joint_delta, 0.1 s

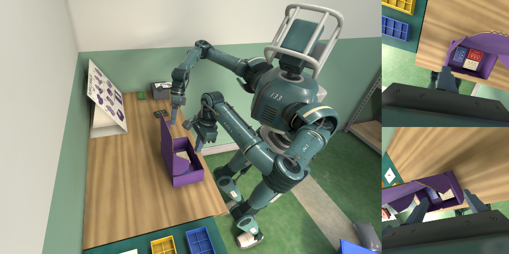R joints 105 49 -103 107 -80 60 -109, 492 -134 182, 23 37 -90, -21 -88 -42, 84. L joints 95 36 -77 106 90 -102 75, 455 128 235, 16 2 -99, 10 -100 0, 0. Torso joints 362. Base. Camera 686 692 832, -25 -73 -63, -96 28 6

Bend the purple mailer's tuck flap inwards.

R490524534440578495451500 L545413486411518500493500 T501
